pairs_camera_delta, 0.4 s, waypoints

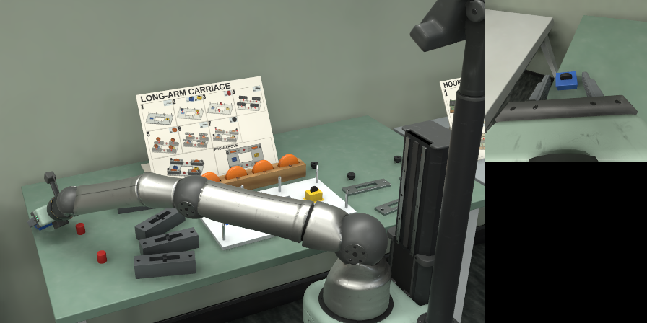R -560 159 1792, -58 26 78, 70 -34 63, 62. Base. Camera 959, -3 -89 -45

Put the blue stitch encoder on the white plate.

position x=+0 y=+9 z=+4 rotation rx=+0.0 ry=+0.0 rz=+0.1 | base forward=+0 left=+0 turn_left=+0.0
